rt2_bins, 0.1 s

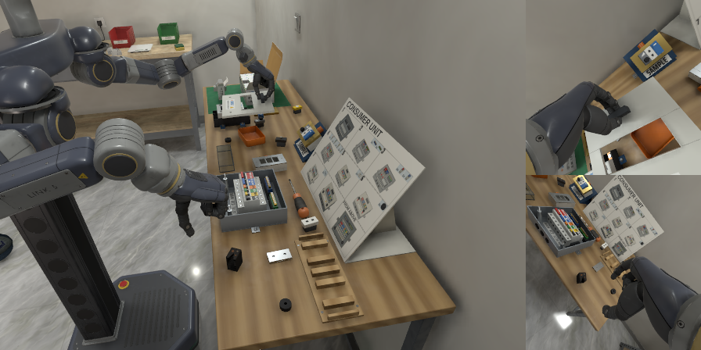R 399 -404 225, 0 0 -100, 91 42 0, 38, tips 11 9 124, 20 79 124, 6 46 63, -11 43 56, -22 42 51. L 632 351 178, -10 0 -99, -99 6 10, 9, tips 15 -34 125, 23 -58 126, 7 -58 125, -10 -43 56, -22 -42 51. Base. Camera 441 -902 656, 12 82 -56, 99 -16 -4

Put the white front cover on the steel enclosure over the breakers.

0 128 128 128 128 128 128 154 128 128 128 128 128 128 128 128 128 128 128 128 128 128 128 126 110 127 128 128 128 255 128 128 128 128 128 128 128 128 128 128 128 128 128 128 128 128 128 128
